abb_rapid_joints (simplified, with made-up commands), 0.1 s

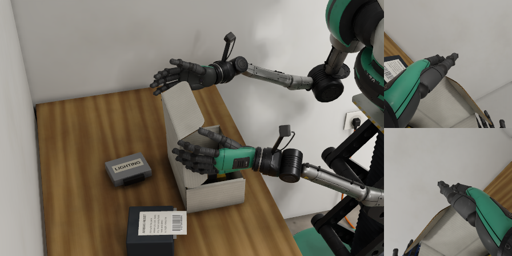R joints 5 13 7 117 61 -28 51, 563 -198 246, 55 83 10, 83 -56 4, 23, tips 69 88 87, 31 122 115, 5 130 121, -20 122 116, -44 104 100. L joints 17 7 -18 108 35 -21 70, 582 4 242, 38 -92 10, -92 -39 -3, 23, tips 69 -88 87, 31 -122 114, 6 -131 121, -20 -122 116, -44 -104 100. Torso joints 254. Base. Camera 968 1063 1133, -25 -75 -61, -94 33 -1
T_ROB_R: MoveAbsJ [5.0,13.1,7.3,116.8,61.3,-27.5,50.7], v10, fine, tool0;
T_ROB_R: g_MoveTo 23.1;
T_ROB_R: Set_thumb [68.6,87.7,86.7];
T_ROB_R: Set_index [30.8,121.7,114.8];
T_ROB_R: Set_middle [5.4,130.0,121.1];
T_ROB_R: Set_ring [-19.8,122.4,115.6];
T_ROB_R: Set_little [-44.0,103.6,99.9];
T_ROB_L: MoveAbsJ [16.9,7.4,-18.3,107.8,35.0,-20.8,70.4], v10, fine, tool0;
T_ROB_L: g_MoveTo 23.2;
T_ROB_L: Set_thumb [68.5,-88.0,86.9];
T_ROB_L: Set_index [31.1,-121.8,114.3];
T_ROB_L: Set_middle [5.6,-130.6,121.1];
T_ROB_L: Set_ring [-19.7,-122.3,116.1];
T_ROB_L: Set_little [-44.0,-104.2,99.5];
Set_torso [253.5];
Set_base [0.0,0.0,0.0];

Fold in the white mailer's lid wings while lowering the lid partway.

T_ROB_R: MoveAbsJ [4.2,12.2,5.3,119.6,53.1,-29.0,59.4], v150, fine, tool0;
T_ROB_R: g_MoveTo 23.3;
T_ROB_R: Set_thumb [68.3,87.7,86.5];
T_ROB_R: Set_index [30.8,121.2,114.7];
T_ROB_R: Set_ring [-19.9,121.7,116.2];
T_ROB_R: Set_little [-44.1,102.2,100.8];
T_ROB_L: MoveAbsJ [15.7,4.0,-18.8,109.7,29.4,-24.6,74.1], v150, fine, tool0;
T_ROB_L: g_MoveTo 23.3;
T_ROB_L: Set_thumb [67.6,-88.4,86.8];
T_ROB_L: Set_index [31.2,-121.8,114.3];
T_ROB_L: Set_ring [-19.7,-122.5,116.0];
T_ROB_L: Set_little [-43.9,-102.2,100.5];
Set_base [0.1,0.0,0.0];
